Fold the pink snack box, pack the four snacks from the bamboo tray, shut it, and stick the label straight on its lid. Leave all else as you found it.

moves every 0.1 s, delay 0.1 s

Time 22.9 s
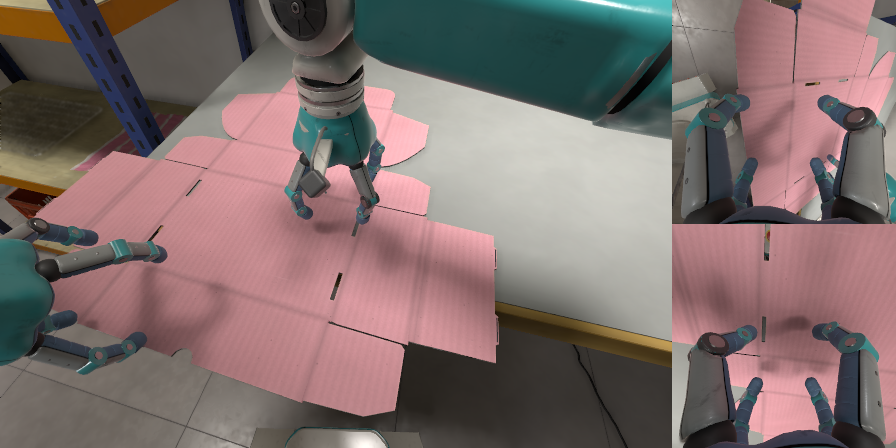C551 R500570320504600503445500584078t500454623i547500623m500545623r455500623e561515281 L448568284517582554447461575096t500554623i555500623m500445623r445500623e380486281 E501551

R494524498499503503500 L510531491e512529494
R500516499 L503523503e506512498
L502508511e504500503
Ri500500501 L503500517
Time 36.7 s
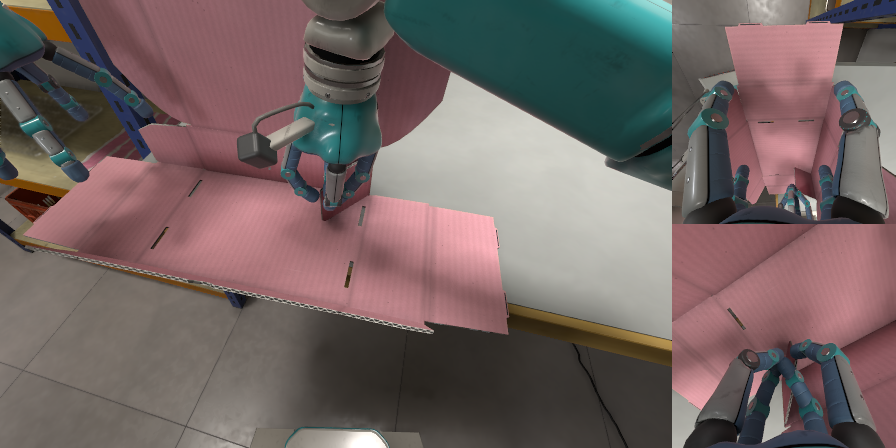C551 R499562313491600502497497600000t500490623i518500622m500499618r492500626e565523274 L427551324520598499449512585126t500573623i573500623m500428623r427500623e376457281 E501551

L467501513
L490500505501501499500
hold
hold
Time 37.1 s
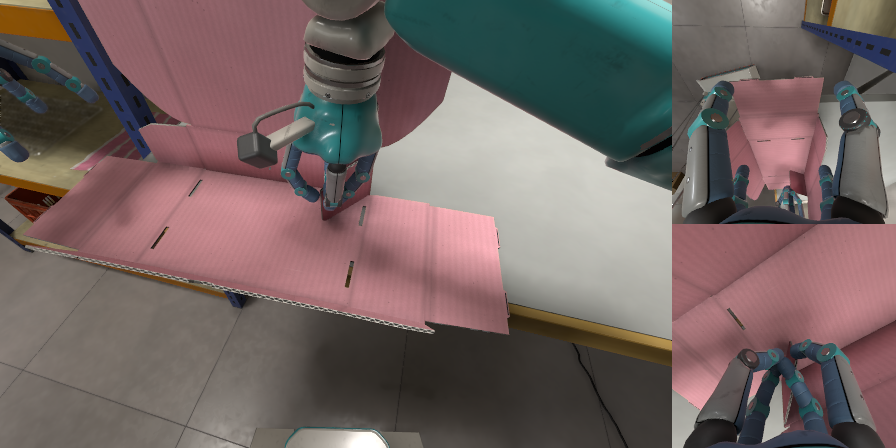C551 R499562313491600502497497600000t500490623i518500622m500499617r492500626e565523274 L411552329528596499451515586126t500573623i573500623m500428623r427500623e371460276 E501551

L500499499
hold
hold
hold
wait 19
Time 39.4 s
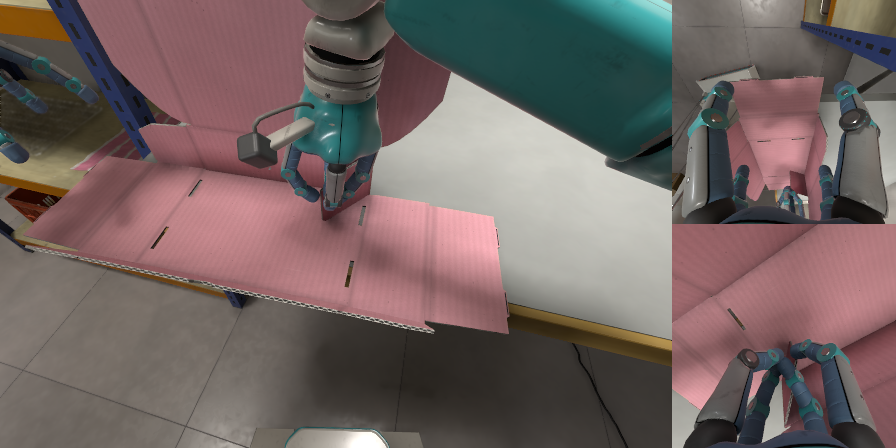C551 R499562313491600502497497600000t500490623i518500622m500499617r492500626e565523274 L412552329528596499451515586126t500573623i573500623m500428623r427500623e371460275 E501551

hold
hold
hold
hold
hold
hold
Rm500506503
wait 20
Rm500505504
hold
hold
Rm500505503
hold
hold
hold
hold
hold
hold
hold
hold
L524498493500499503500
L547497487500499507500
L558497484500499508500e526489526
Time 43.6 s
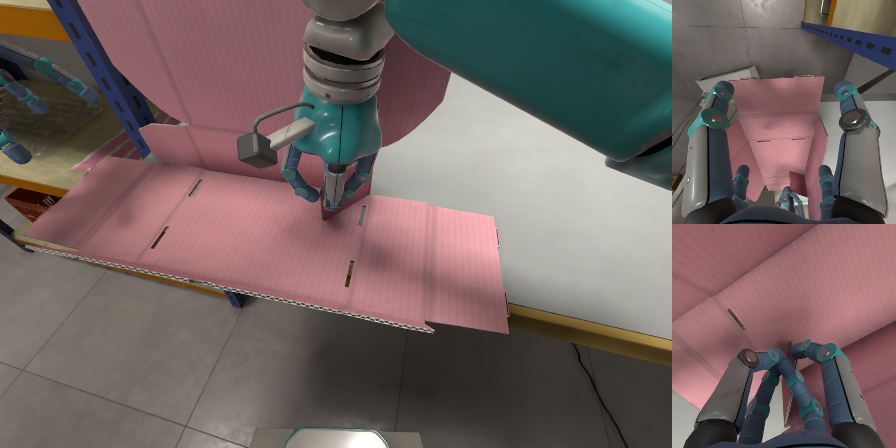C551 R499562313492600502497497600000t500490623i518500622m500499617r492500626e565523274 L415552328526597499450514586126t500573623i573500623m500428623r427500623e372459277 E501551

L557497484500499508500e531489528
L556497484500499508500e536492529
L556498483500499509500e543495530
L556499484500498509500
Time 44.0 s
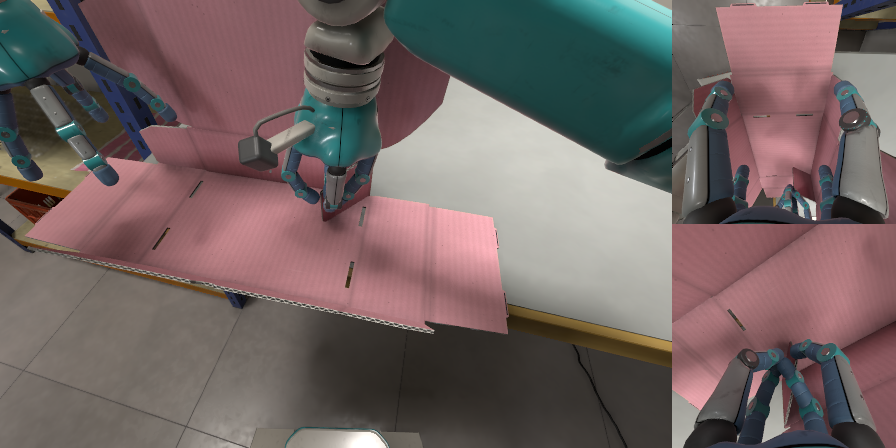C551 R499563313492600502497497600000t500490623i518500622m500499617r492500626e565523274 L439551322514599500448508585126t500573623i573500623m500428623r427500623e385455288 E501551

L554503485500498508500
L545518487500499506500
L533535490500499504500
L517547494e530534510
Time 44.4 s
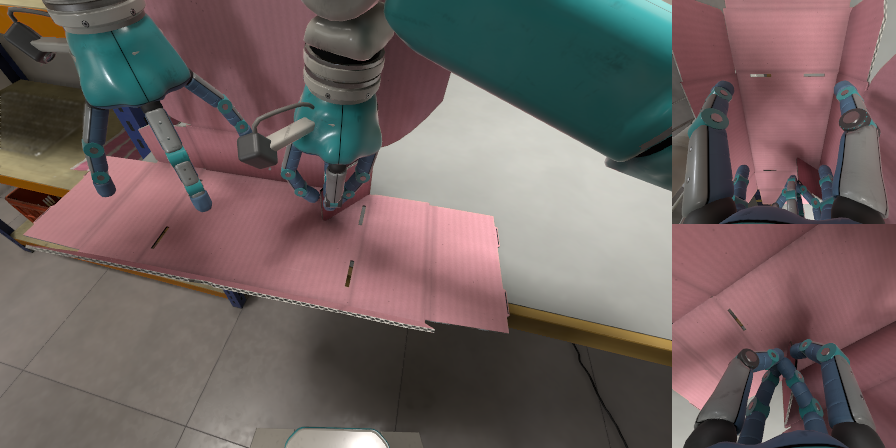C551 R499562313492600502497497600000t500490623i518500622m500499617r492500626e565523274 L461554316502600500446501584126t500573623i573500623m500428623r427500623e405457299 E501551

L506549498e519536504
L501540500500500500500
L500528500
L500514499
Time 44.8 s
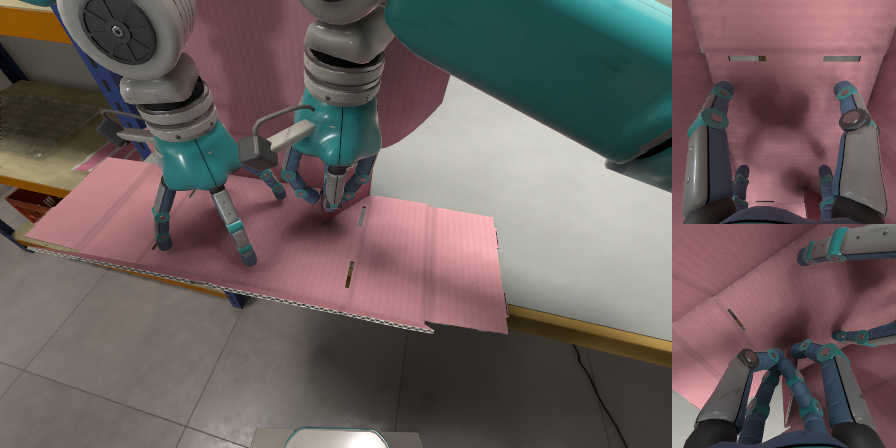C551 R499563313491600502497497600000t500490623i518500622m500499617r492500626e565523274 L466574314500600500446500584126t500573623i573500623m500428623r427500623e414472301 E501551

L499507499
Li498500501
Lt500498501
hold
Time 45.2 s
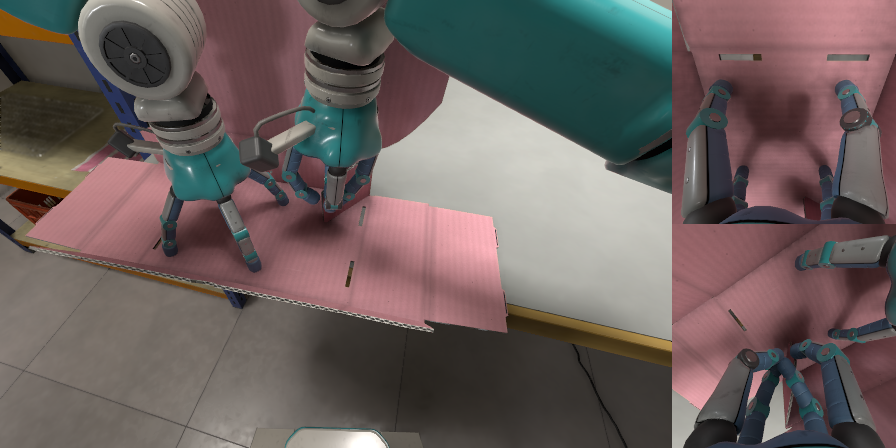C551 R499563313491600502497497600000t500490623i518500622m500499617r492500626e565523274 L466576315499600501446499584126t500574622i574500622m500427623r427500623e415474302 E501551

Li497500501
hold
Lt500497501
R501500502t500500499i502500500m500508504r507500495 Li496500502
R502497506t500487502i510500502m500522507r491500499
R503494509t500474501i518500501m500537506r474500498 Lt500497502m500501501
R504492511t500470500i520500501m500541505r470500498
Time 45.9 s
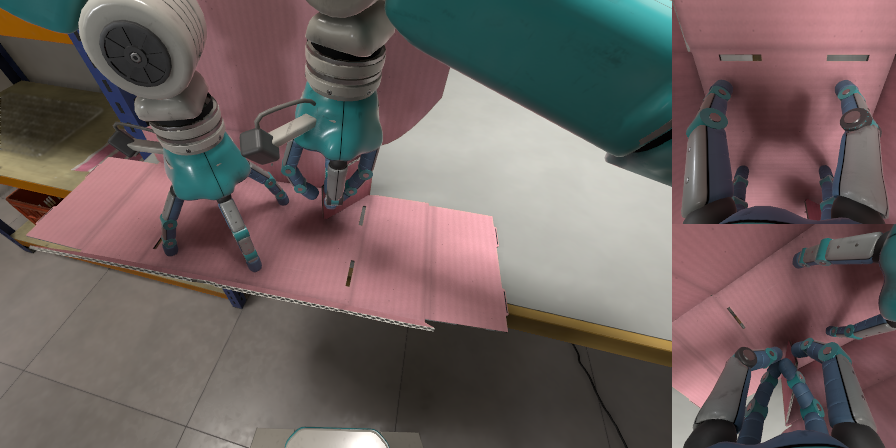C551 R499561314491600503497497600006t500485624i522500622m500504619r489500625e564522275 L466576315499600501446499584126t500574622i574500623m500427623r427500623e415474302 E501551

R505493514t500479499m500539502 Li495500502
R505494517m500529499r485500499 Lt500496501
R503491517t500497500m500519498 Lt500496501m500502500
R503491517 Li495500502
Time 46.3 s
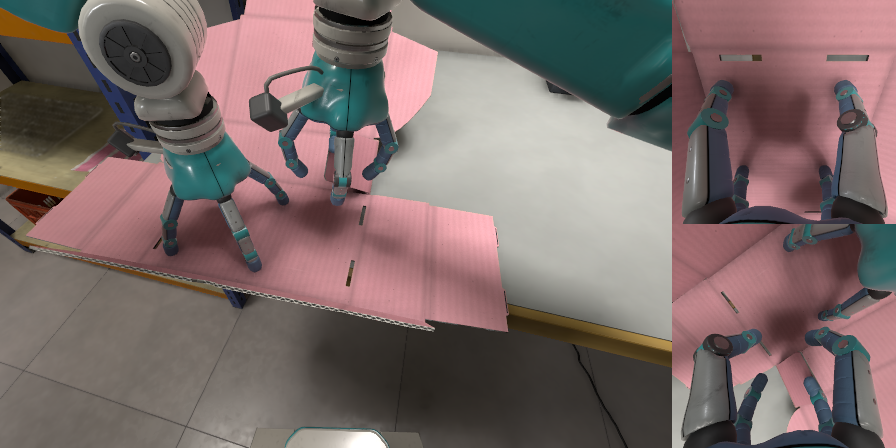C551 R501558320492600502497498600073t500459623i539500623m500545622r462500624e564519278 L466576315499600501446499584126t500573623i574500623m500427623r427500623e415474302 E501551

R505488515t500501500m500504499 Lr500500501
R507482511m500499500 Lt500496502m500502501
R510480506501495501500m500493501
R515482503503488503500m500489502
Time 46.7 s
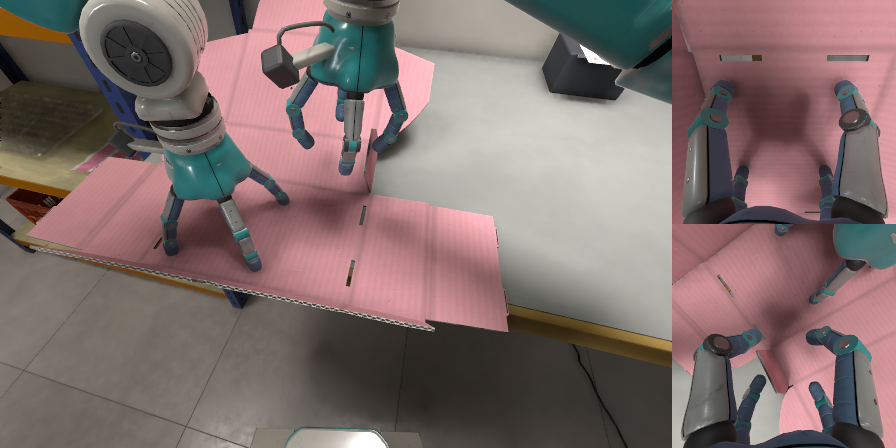C551 R503552325491600502496498600078t500460623i540500623m500551621r460500623e564515281 L466576315499600501446499584126t500573623i574500623m500427623r427500623e415474302 E501551

R518488503505482505500m500490502 Lt500496502i494500503
R519494502505479506500m500493501
R518496501506478506500 Lr501500500
R518497501506477506500m500498500 Lt500496501
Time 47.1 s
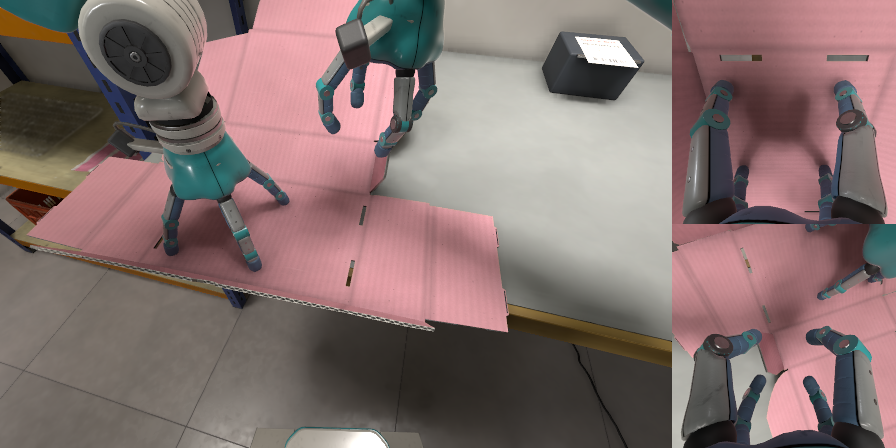C551 R511548326483598506470490595068t500460623i540500623m500541623r460500623e574515282 L466576315499600501446499584126t500573623i574500623m500427623r427500624e415474302 E501551

R518497501506477506500 Lr501500499
R518498501505478506500
R518498501505478506500 Li493500502
R518497501506478506500 Lt500495501
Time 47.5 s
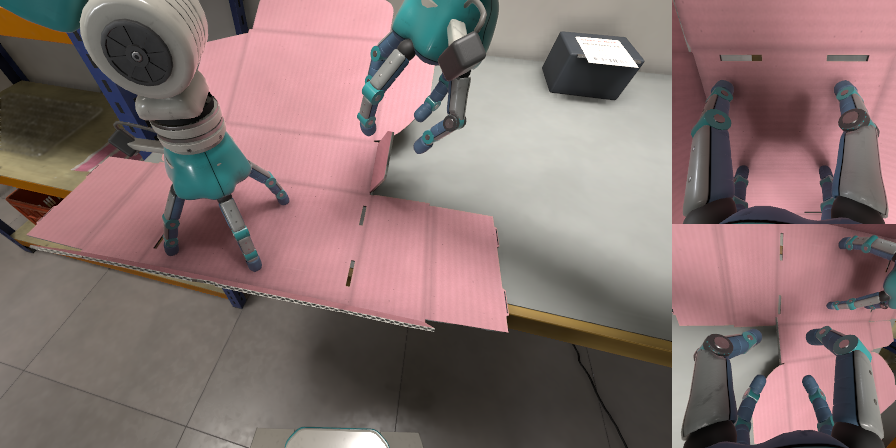C551 R519547327472596507442478579067t500460623i540500623m500540623r460500623e586516279 L466576315499600501446499584126t500573623i574500623m500427623r427500623e415474302 E501551

R514497501505483505500
R506498501502491502500 Lt500495502m500503501r501500501
R501499500
R499499500500500500500
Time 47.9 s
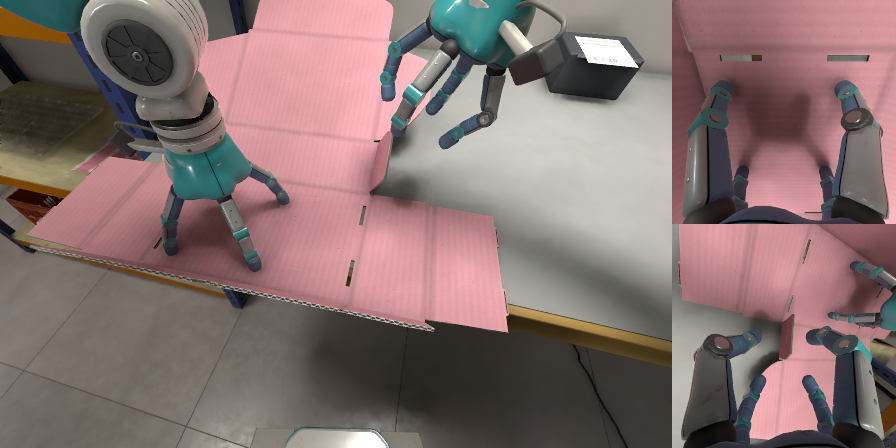C551 R523546327466594506429470564067t500460623i540500623m500540623r460500623e593515277 L466576315499600501446499584126t500573623i573500623m500427623r427500622e415474302 E501551

hold
R496504505495503498500t500509500i492500500m500492500r509500500
R490511514487507493500t500512500i488500500m500488500r512500500 Li493500503m500503502r502500501
R487517517483508491500t500513500i488500500m500488500r513500500
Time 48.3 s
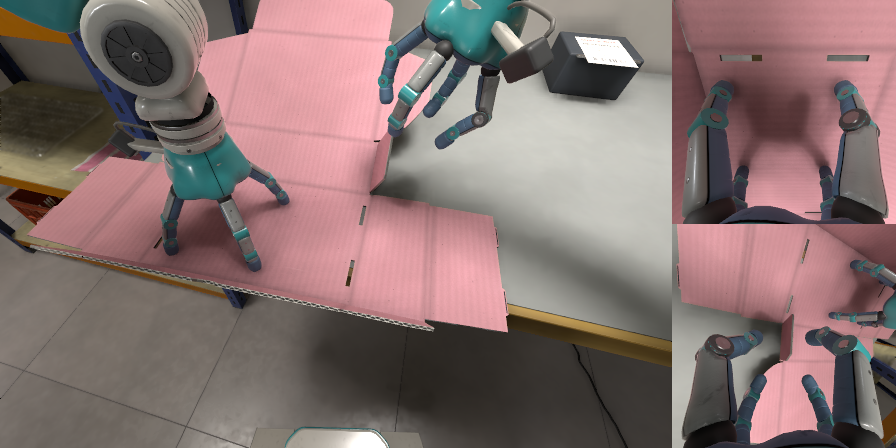C551 R522548328468595502431475568060t500464624i537500623m500537623r463500624e592515278 L466576315499600501446499584126t500573623i573500623m500427623r427500623e415474302 E501551

R487520513485507492500t500512500i488500500m500488500r513500500 Lt500494502i492500503
R490522507491505494500t500506500i495500500m500495500r506500500 Lr502500501
R493521501496502497500t500505500i495500500m500495500r506500500
R496516498t500503499i497500499m500497499r504500499 Lm500504501
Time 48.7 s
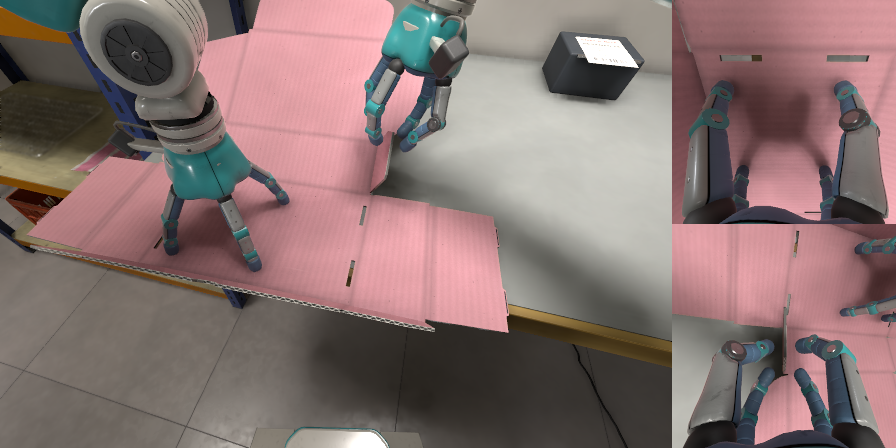C551 R517557333478596486435496576036t500477624i525500623m500526623r476500624e577510285 L466576315499600501446499584126t500573623i573500623m500427623r427500623e415474302 E501551

R498508499t500508497i489500496m500489496r512500495
Rt500503499i497500499m500497499r504500499
Rt500499501i499500501m500499501r499500501
Ri503500502r495500502
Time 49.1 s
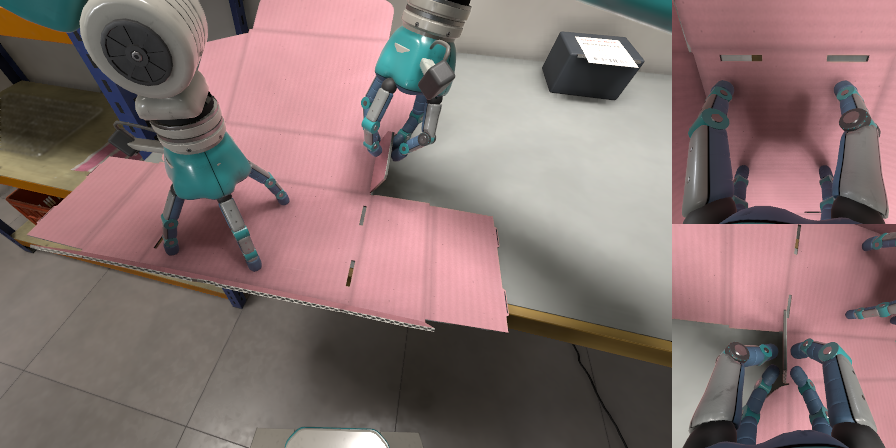C551 R517560332478596486435496576024t500482622i519500621m500519621r483500621e575511284 L466576315499600501446499584126t500573623i573500623m500427623r427500623e415474302 E501551

Rt500510501i494500501m500494501r508500499
Rt500518493i487500494m500487494r513500494
Rt500519492i487500494m500487494 Lt500494503
Rt500520488i487500493m500487493r512500493
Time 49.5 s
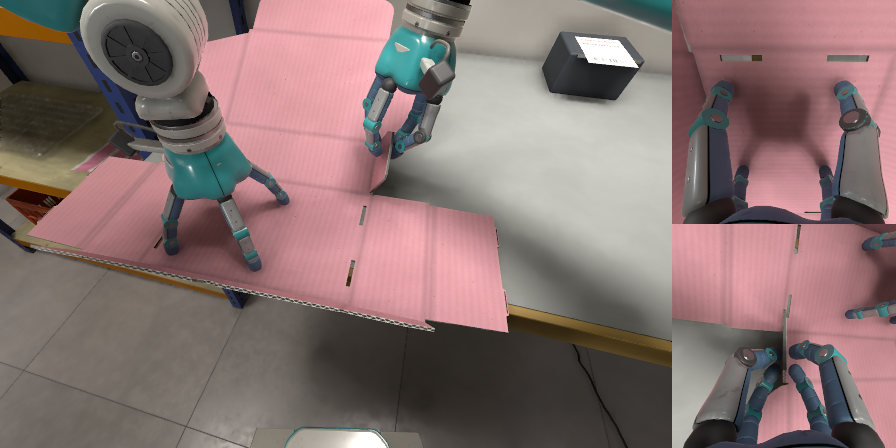C551 R517560332478596486435496576009t500492621i514500621m500514621r489500620e576511284 L466576315499600501446499584126t500573623i573500623m500427623r427500623e415474302 E501551

Rt500517490i488500493m500488493r512500493
Ri488500493m500488493r511500493 Lt500494502i492500502r503500501
Rr511500492
Rr511500492
Lm500504502
Li492500503
hold
Lr503500502
Li491500504
R498498498499500498500 L498508498
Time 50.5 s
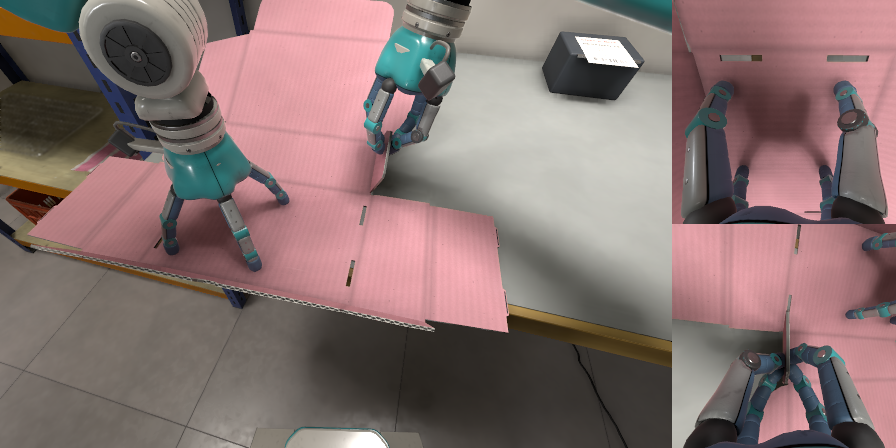C551 R517560332478596486435496576002t500496620i511500619m500511619r493500618e576511284 L466576315499600501446499584126t500573623i573500623m500427623r427500623e415474302 E501551

R495497494496500494500 L499509499m500505502
R492496490494502491500 L500509499r503500501
R489497488493505489500
R489499488492507489500
